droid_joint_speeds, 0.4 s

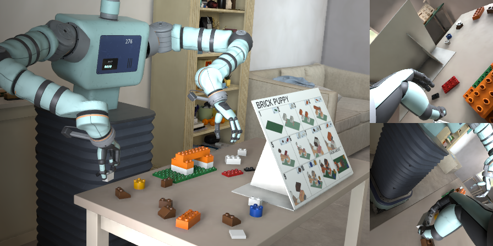R joints 49 77 -60 98 141 -75 -70, 411 -301 51, 0 0 -100, -28 96 0, 17, tips 13 16 105, 14 55 105, 5 37 56. L joints 88 53 -93 117 62 -79 117, 500 104 102, 0 0 -100, -100 8 0, 46, tips 12 -10 104, 17 -68 105, 3 -68 105. Torso joints 216. Base. Camera 1331 -1106 467, -62 75 -22, 76 65 5

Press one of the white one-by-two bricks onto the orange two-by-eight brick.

[0.25, -0.09, -0.15, 0.39, -0.62, 0.72, 1.00, 0.98, 0.000, 0.000, 0.000, 0.000, 0.000, 0.000, 0.000, 0.001, -0.007, 0.00, 0.00, 0.00, 0.00, 0.00, 0.00, 0.00, 0.43, 0.000, 0.000, 0.000, 0.000, 0.000, 0.000, 0.000, 0.000, 0.000, 0.000, 0.000, 0.000, 0.000]
